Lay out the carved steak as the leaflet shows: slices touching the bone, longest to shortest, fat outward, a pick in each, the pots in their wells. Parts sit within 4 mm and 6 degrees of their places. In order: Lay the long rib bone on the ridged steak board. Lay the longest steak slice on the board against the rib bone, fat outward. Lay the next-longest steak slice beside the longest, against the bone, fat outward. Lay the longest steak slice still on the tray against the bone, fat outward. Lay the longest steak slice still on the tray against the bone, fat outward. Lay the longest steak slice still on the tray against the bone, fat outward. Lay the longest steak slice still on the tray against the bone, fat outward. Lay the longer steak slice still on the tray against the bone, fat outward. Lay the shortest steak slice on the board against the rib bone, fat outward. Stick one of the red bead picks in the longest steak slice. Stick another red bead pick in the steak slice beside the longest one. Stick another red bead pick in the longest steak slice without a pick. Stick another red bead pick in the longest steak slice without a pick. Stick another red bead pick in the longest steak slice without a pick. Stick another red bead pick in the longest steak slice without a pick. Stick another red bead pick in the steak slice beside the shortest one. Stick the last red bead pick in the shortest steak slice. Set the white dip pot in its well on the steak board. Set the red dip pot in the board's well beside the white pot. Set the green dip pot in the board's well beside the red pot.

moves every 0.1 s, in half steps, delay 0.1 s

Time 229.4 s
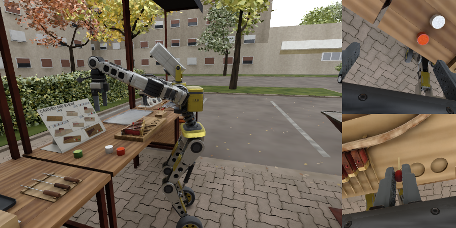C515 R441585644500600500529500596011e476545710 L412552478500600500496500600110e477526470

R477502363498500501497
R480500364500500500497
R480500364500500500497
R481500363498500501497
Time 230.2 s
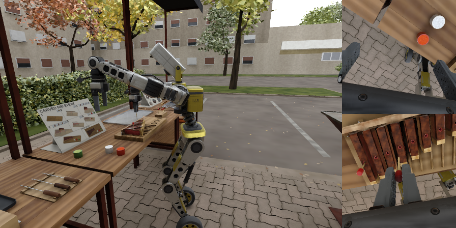C515 R433585586501600500529499596011e437540660 L412553478500600500496500600110e477527470

R489538444498500501504
R494538478
R496524498
hold
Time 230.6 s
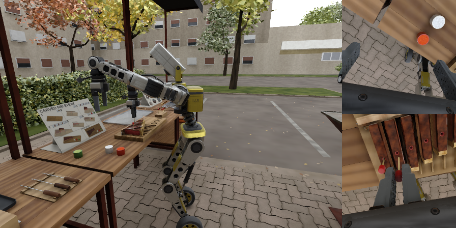C515 R431593575500600500529500596011e434543647 L412552478500600500496500600110e477527470

hold
hold
R499510498501500506500
R500518496502500511500
R502520496
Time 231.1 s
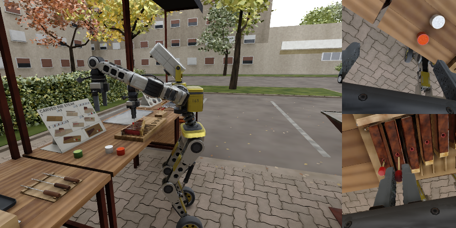C515 R431594575498600500529501596011e434544647 L412552478500600500496500600110e477527470

R501518497
R500522500
R500526500
R500528500
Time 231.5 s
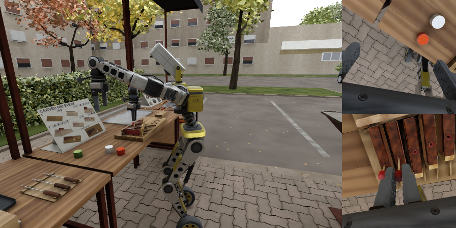C515 R431598575495600500529501596011e434545647 L412552478500600500496500600110e477527470

R500526500
R500516500
hold
hold
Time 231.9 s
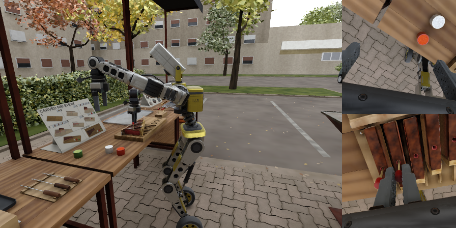C515 R431604575496600500529501596011e434548647 L412553478500600500496500600110e477527470

R498500501500500500511
hold
hold
R500500500
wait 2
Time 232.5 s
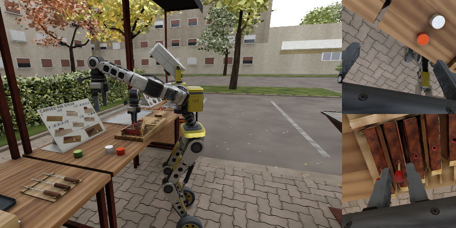C515 R431604575496600500529501596022e434548647 L412553478500600500496500600110e477527470

R500496500
R500482500
R500464500
R500440507
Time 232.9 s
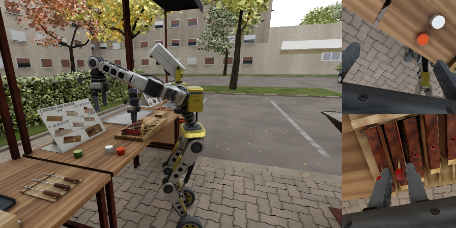C515 R431601575496600500529501596022e434547647 L412553478500600500496500600110e477527470

R498426524
R493444564
R488472604
R488492624
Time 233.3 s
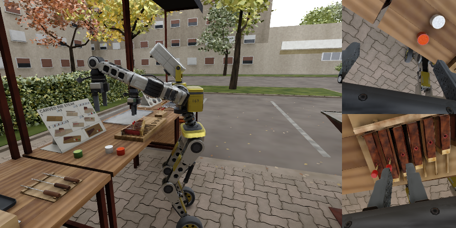C515 R430589584495600500529501596022e435541653 L412553478500600500496500600110e477527470

R493498629501500497500
R497500628e553504617
R503502630e567506616
R509502628e577504606
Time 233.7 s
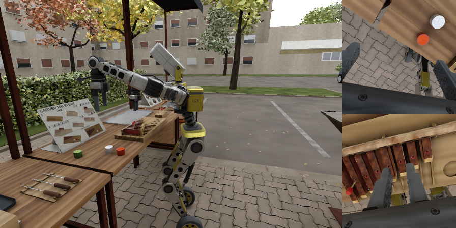C515 R429588612496600500529501596022e444542679 L412552478500600500496500600110e477526470

R515502627501500497500
R524500627
R530500625
R537500624
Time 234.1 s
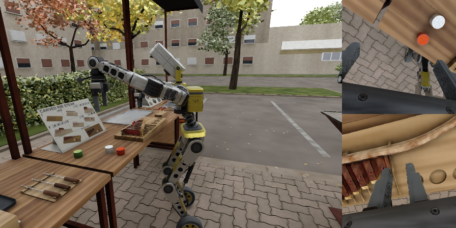C515 R433588640497600500529501596022e464544702 L412553478500600500496500600110e477527470

R544500620501500497500
R552500618
R558500617
R565500613
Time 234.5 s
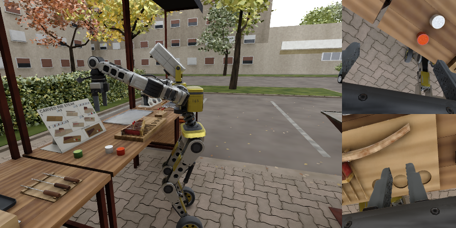C515 R443588666498600499529501596022e491546715 L412553478500600500496500600110e477527470

R569500608501500497500
R574500605
R579500602e625516477 Le502500499
R581508597501500497500e616504468
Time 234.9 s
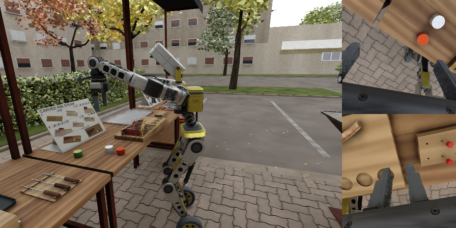C515 R459588689499600499529501596022e522548716 L412553478500600500496500600110e477527470

R578518587e604494461
R562538568
R543556547
R522554527
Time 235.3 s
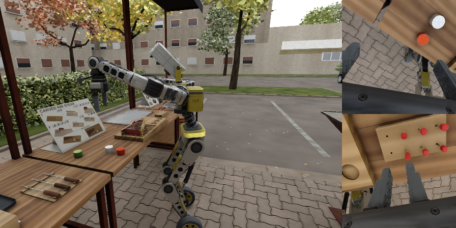C515 R474594706500600499529501596022e544548708 L412553478500600500496500600110e477527470

R508540509
R501520502
hold
hold
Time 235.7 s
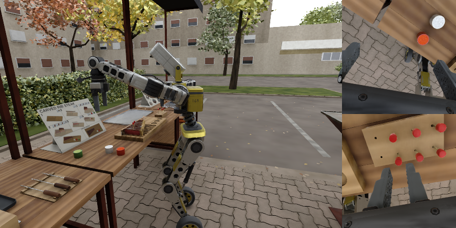C515 R476601708500600500529500596022e548548706 L412553478500600500496500600110e477527470

R497516499
R496532500e495506503 Le500498500
R497540502e498508501
R498540501
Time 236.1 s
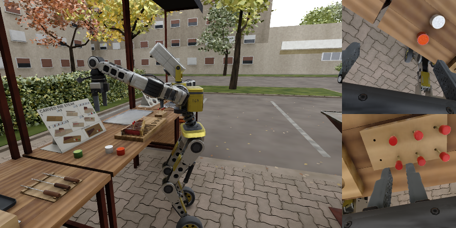C515 R475606708500600500529500596022e547548706 L412552478500600500496500600110e477526470

R500534500
R500526500
R500514500
hold
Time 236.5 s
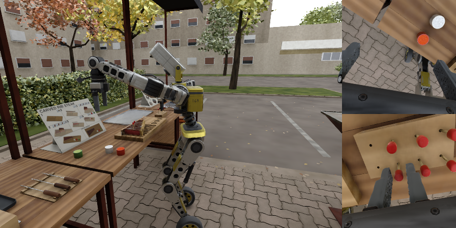C515 R475613708500600500529500596022e547549707 L412552478500600500496500600110e477526470

hold
R500500500500500500494
hold
hold
R500500500500500500494
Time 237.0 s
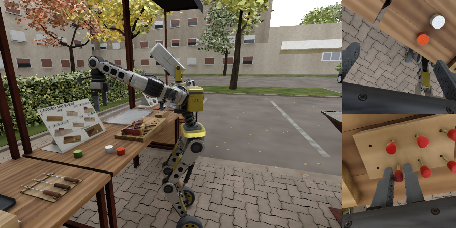C515 R475613708500600500529500596016e547549707 L412552478500600500496500600110e477526470

hold
R500500500502500499497
hold
R500500500500500500497
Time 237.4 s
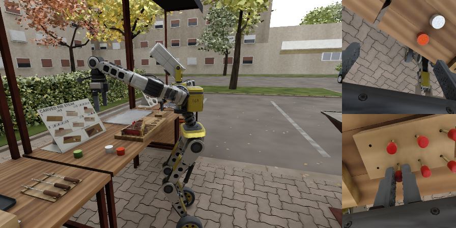C515 R475613708500600500529500596011e547548707 L412552478500600500496500600110e477526470

R500496500500500500497
R500482500500500500497
R500462500500500500497
R501438502500500500497e503504498
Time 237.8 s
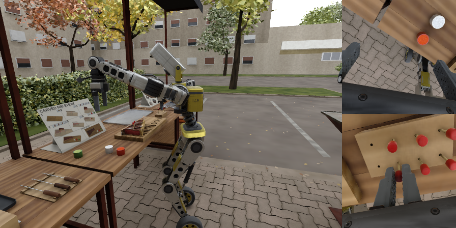C515 R475610708500600500529500596011e547548707 L412553478500600500496500600110e477526470

R500420500500500500497e500504500
R498410497500500500504
R489410488e481476511 Le503498501
R460434458e450476526
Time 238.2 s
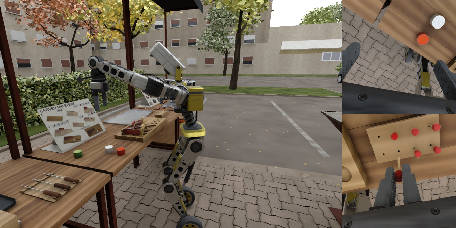C515 R475592708499600500529500596011e547548707 L412552478500600500496500600110e478526469

R431464429
R416486410
R414498402
R420500396
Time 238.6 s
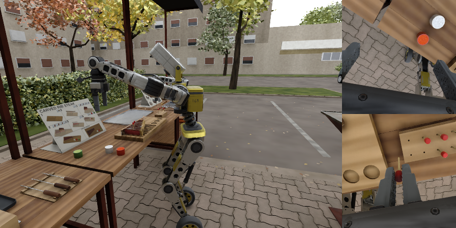C515 R460585692500600501529499596011e530545714 L412552478500600500496500600110e478526470

R428500391
R441502384
R451502378e361512483
R459500376e364504467 Le497504499
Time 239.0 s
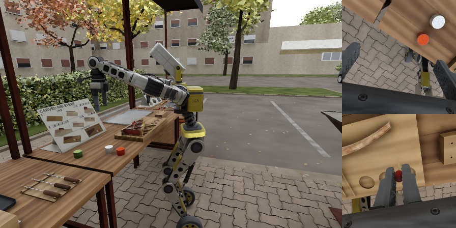C515 R446585668500600501529499596011e500547717 L412552478500600500496500600110e478526470

R465500375
R473500373
R478500370
R481500370
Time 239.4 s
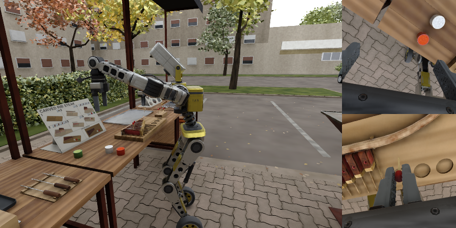C515 R439585641500600501529499596011e470548707 L412553478500600500496500600110e477526470

R485500370e399490401
R487500369e414478397
R485500370e425476386
R485500370
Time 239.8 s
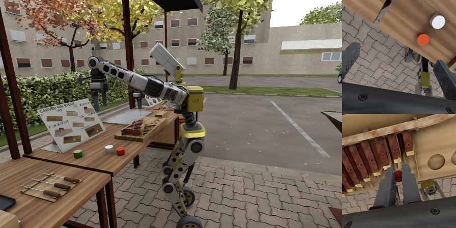C515 R435585613500600501529499596011e448545685 L412553478500600500496500600110e477526470

R486502375
R487516392
R489532416
R493538451
